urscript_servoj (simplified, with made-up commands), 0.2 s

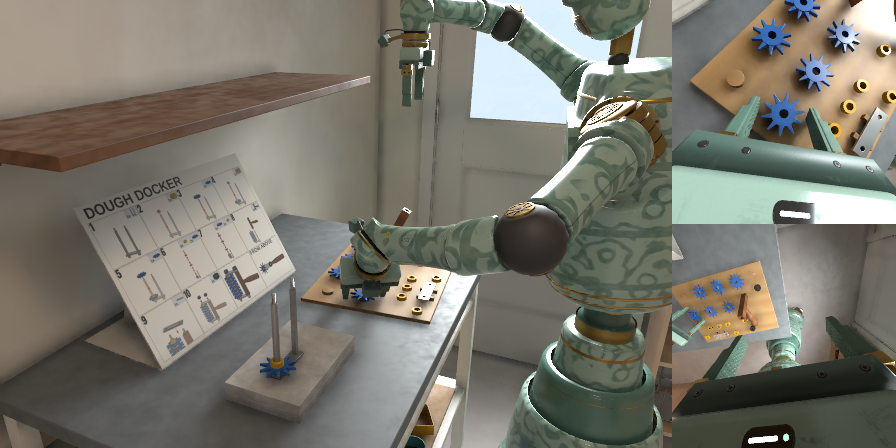R joints 134 23 -107 81 -95 116 -165, 495 -120 361, 0 0 -100, 0 -100 0, 110. L joints 59 68 -75 100 114 -48 146, 485 279 25, 29 -56 -77, -89 -46 0, 66. Torso joints 341. Base. Camera 179 1216 552, 34 -87 -36, -93 -36 -1
right: servoj([2.3308, 0.3975, -1.8724, 1.4060, -1.6609, 2.0193, -2.8744])
right: rq_move(0)
left: servoj([1.0320, 1.1855, -1.3042, 1.7434, 1.9928, -0.8418, 2.5481])
left: rq_move(103)
set_torso([0.341])
set_base([0.000, 0.000, 0.0000])

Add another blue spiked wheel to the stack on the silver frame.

left: servoj([1.0321, 1.1872, -1.3032, 1.7426, 1.9970, -0.8440, 2.5453])
left: rq_move(147)
